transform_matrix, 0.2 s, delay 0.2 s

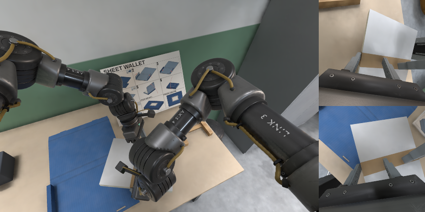R 313 87 912, 28 39 -88, 96 -14 25, 65. L 447 68 912, -27 -31 -91, -96 11 25, 62. Base. Head 0 48. Camera 130 1 1510, 67 0 -74, 0 -100 0
right matrix: 0.023 0.958 0.285 0.313 0.911 -0.137 0.388 0.087 0.411 0.251 -0.877 0.912; gripper: 0.065
left matrix: -0.025 -0.961 -0.274 0.447 -0.943 0.114 -0.314 0.068 0.333 0.251 -0.909 0.912; gripper: 0.062
base: 0.000 0.000 0.000
head: -0.001 0.839

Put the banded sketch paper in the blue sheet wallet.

right matrix: 0.018 0.951 0.309 0.320 0.911 -0.143 0.386 0.086 0.411 0.275 -0.869 0.914; gripper: 0.061
left matrix: -0.023 -0.954 -0.299 0.440 -0.943 0.120 -0.310 0.068 0.332 0.275 -0.903 0.913; gripper: 0.059
base: 0.000 0.000 0.013
